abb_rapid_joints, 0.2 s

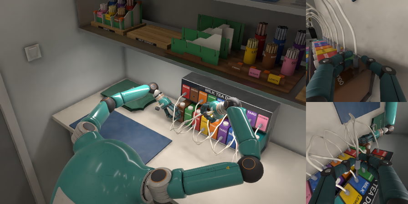R joints 126 84 -73 99 127 -58 -28, 567 -128 245, 30 68 -67, 19 64 74, 8, tips 0 -12 144, 12 11 145, -12 14 146. L joints 94 55 -50 64 120 -72 -70, 655 107 54, 5 -77 -64, 7 64 -77, 19, tips 0 19 145, 12 -17 146, -12 -18 146. Torso joints 369. Base. Camera -460 -660 1060, 63 54 -55, 65 -76 0
T_ROB_R: MoveAbsJ [125.6,84.0,-73.2,99.4,126.8,-57.7,-28.0], vmax, fine, tool0;
T_ROB_R: g_MoveTo 7.8;
T_ROB_R: Set_thumb [0.0,-12.1,144.1];
T_ROB_R: Set_index [11.5,11.4,145.4];
T_ROB_R: Set_middle [-11.5,14.0,146.5];
T_ROB_L: MoveAbsJ [94.4,55.0,-49.6,64.0,120.2,-72.4,-69.7], vmax, fine, tool0;
T_ROB_L: g_MoveTo 18.9;
T_ROB_L: Set_thumb [0.0,18.5,145.3];
T_ROB_L: Set_index [11.5,-17.4,146.1];
T_ROB_L: Set_middle [-11.5,-17.6,146.2];
Set_torso [369.5];
Set_base [0.0,0.0,0.0];

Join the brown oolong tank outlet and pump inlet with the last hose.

T_ROB_R: MoveAbsJ [125.6,84.0,-73.2,99.5,126.9,-57.7,-28.0], vmax, fine, tool0;
T_ROB_R: g_MoveTo 0.0;
T_ROB_R: Set_thumb [0.0,2.1,137.7];
T_ROB_R: Set_index [11.5,0.7,140.7];
T_ROB_R: Set_middle [-11.5,0.4,141.3];
T_ROB_L: MoveAbsJ [93.0,58.1,-48.5,68.9,120.6,-72.0,-67.7], vmax, fine, tool0;
T_ROB_L: g_MoveTo 21.5;
T_ROB_L: Set_thumb [0.0,19.5,145.3];
T_ROB_L: Set_index [11.5,-18.4,146.1];
T_ROB_L: Set_middle [-11.5,-18.6,146.2];
Set_base [0.1,0.0,0.0];
